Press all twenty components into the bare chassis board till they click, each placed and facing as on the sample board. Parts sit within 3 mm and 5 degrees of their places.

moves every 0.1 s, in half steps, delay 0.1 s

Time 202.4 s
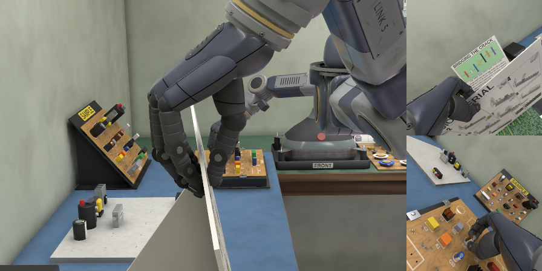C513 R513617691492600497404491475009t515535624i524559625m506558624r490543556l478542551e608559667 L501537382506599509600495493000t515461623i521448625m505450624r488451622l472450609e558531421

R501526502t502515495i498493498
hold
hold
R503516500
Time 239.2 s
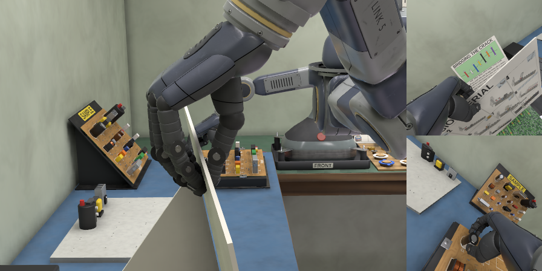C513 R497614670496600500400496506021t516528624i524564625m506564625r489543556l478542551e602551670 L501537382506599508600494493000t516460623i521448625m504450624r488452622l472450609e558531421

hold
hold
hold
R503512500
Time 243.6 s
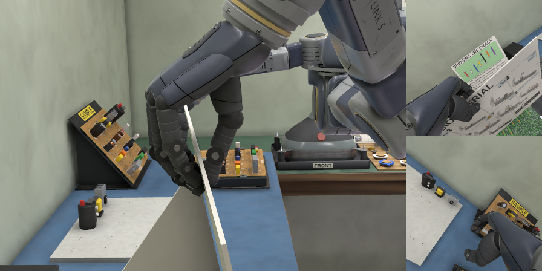C513 R471596644496600500400496506044t515517624i524577626m507576625r490540566l479539559e570537668 L500537382506599508600494493000t515460623i521447625m504449624r488451622l472450609e558531421

R418510416e397504458 Lm501510494r501505498
R418516416e401508450
R418520416500500503500e405512442 Lm500511494r500503498
R423524422 Lm501509495
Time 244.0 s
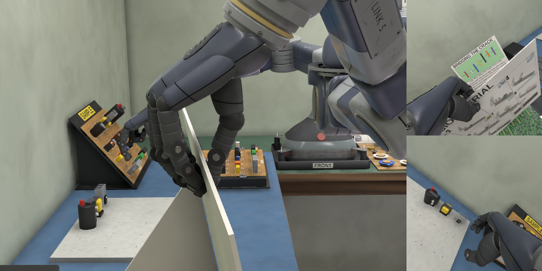C513 R452599625496600500400496506044t515517624i524577626m507576625r490540566l479539559e548539657 L500537382506599508600494493000t515460623i521447625m504450624r488452622l472450609e558531421

R429526428
R439528438
R450530450
R462530461e460520450
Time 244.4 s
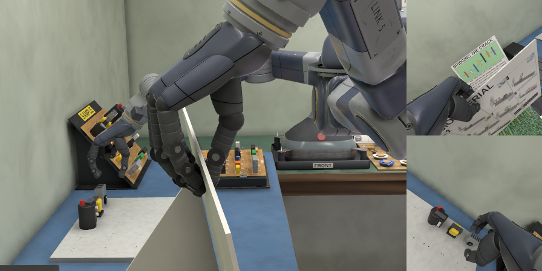C513 R436606610496600500400496506044t515517624i524577626m507576625r490540566l479539559e533545643 L500537382506599508600494493000t515460623i521447625m504450624r487452621l472450609e558531421

R472528471e471516459
R484524484e479514471
R493518493
R500512500
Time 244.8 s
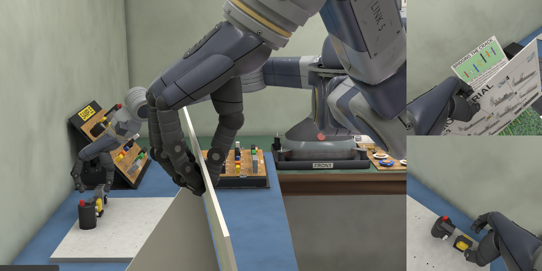C513 R430612604495600500400495506044t515517624i524577626m507576625r490540566l479539559e529547637 L500537382506599508600494493000t515460623i521447625m504450624r487452621l472450609e559531421

hold
hold
hold
hold
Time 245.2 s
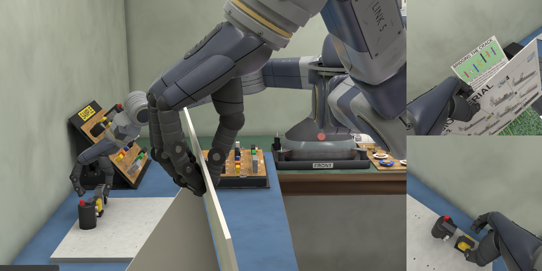C513 R430613604495600500400495506044t515517624i524577626m507576625r490540566l479539559e529548637 L501537382506599508600494493000t515460623i521447625m504450624r487452621l472450609e559531421

R503496500
hold
hold
hold
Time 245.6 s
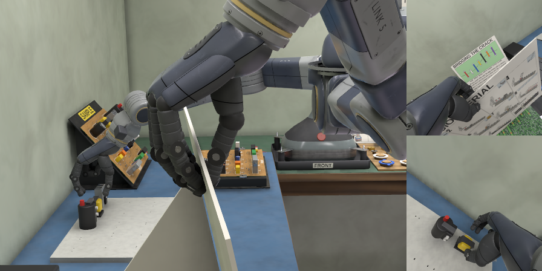C513 R430613604495600500400495506044t515517624i524577626m507576625r490540566l479539559e529548637 L500537382506599508600494493000t515460623i521447625m504450624r487452621l472450609e559531421

R504510502
R506522501500500503500
R503526500
R503526500t500504500i500495500m500496500
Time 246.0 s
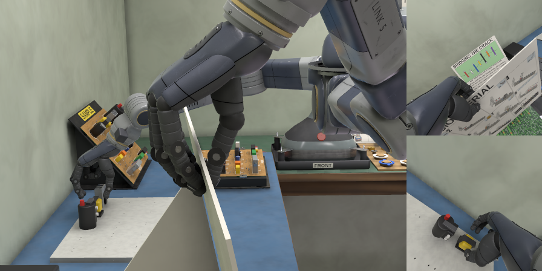C513 R430616603494600500400494506044t515517624i524577626m507576625r490540566l479539559e529550637 L500537382506599508600494493000t515460623i521447625m504450624r487451621l472450609e559531421

R503518500t500505500i500494500m500495500
R504510502i500494500m500495500
R504504502t500504500i500494500m500495500
Rt500504500i500494500m500495500
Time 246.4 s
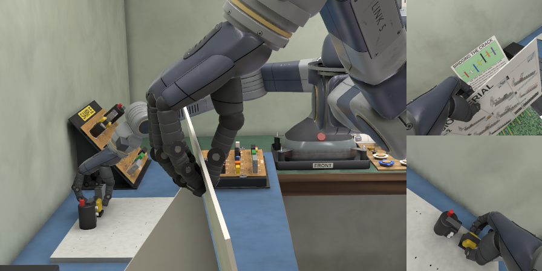C513 R430620603494600500400494506033t515522624i524570626m507571625r490540566l479539559e529552636 L500537382506599508600494493000t515460623i521447625m504450624r487451621l472450609e559531421

Rt500504500i500494500m500495500
Rt499500500i500498500m500499500
Rt501509498i499494498m500496498r500500499l500500499
Rt502519495i498490497m499492497r500500497l500500498
